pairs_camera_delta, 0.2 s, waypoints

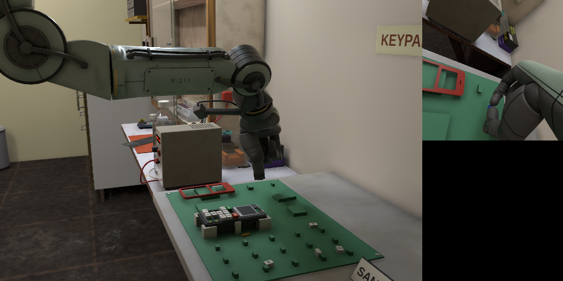R 107 81 861, 19 97 16, 18 -19 96, 0, tips 22 43 128, 25 67 131, 8 53 78, -13 50 69. Base. Camera 342, -1 -97 -26

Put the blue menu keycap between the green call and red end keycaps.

position x=-9 y=+5 z=-17 rotation rx=+0.1 ry=+8.2 rz=+2.2 grip=+1 thumb thumb_x=+1 thumb_y=+4 thumb_z=-2 index index_x=+1 index_y=-4 index_z=-2 middle middle_x=+0 middle_y=+0 middle_z=+1 ring ring_x=+0 ring_y=+0 ring_z=+1 | base forward=+0 left=+0 turn_left=+0.0
